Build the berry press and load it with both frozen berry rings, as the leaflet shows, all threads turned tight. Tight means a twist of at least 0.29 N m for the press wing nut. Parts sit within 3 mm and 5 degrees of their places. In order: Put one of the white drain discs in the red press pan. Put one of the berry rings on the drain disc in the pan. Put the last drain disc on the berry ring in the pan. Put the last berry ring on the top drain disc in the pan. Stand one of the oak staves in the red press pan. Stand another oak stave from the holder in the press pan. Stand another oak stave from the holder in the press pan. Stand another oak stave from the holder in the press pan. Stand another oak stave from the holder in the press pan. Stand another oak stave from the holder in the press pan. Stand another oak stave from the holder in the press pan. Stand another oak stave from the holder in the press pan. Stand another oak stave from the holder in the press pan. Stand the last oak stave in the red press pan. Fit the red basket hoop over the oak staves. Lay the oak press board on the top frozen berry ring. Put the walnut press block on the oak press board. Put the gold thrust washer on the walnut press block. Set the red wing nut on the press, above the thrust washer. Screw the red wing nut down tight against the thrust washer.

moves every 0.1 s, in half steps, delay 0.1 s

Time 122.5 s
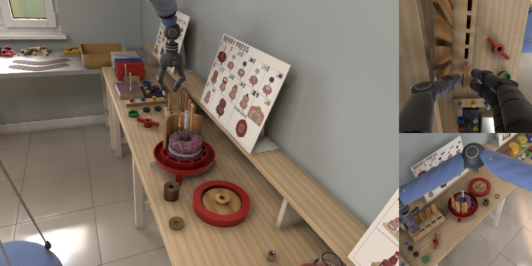C530 R476628573500600500405500470018t500480677i515520678m485520678e458499472

Rt500505500i500496500m500495500
Rt500505500i500496500m500494500
Rt500499500i500495500m500499500
Rt500503498i500498499m500497498
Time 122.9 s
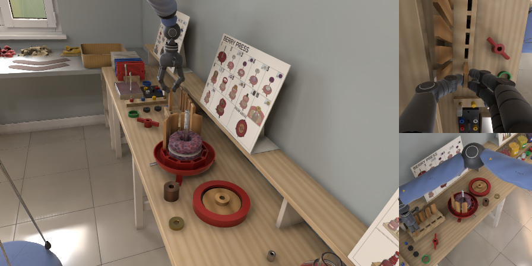C530 R476628573500600500405500470009t500484677i515516678m485515679e458499472

Rt500509496i500495498m500493497
Rt500515494i500492497m500489496
R496484500t500515494i500491496m500489496
R496460500i500490496
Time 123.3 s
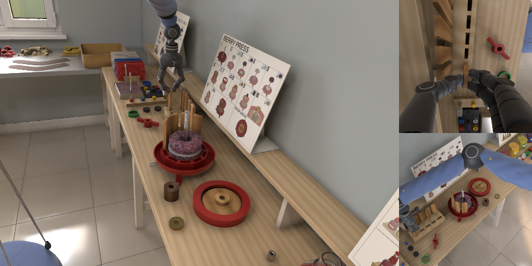C530 R476628573500600500405500470007t500485676i515515678m485514678e458499472

R501436493m500488495
R505426482
R513428461500498500500e520454462
R526436436e531452442
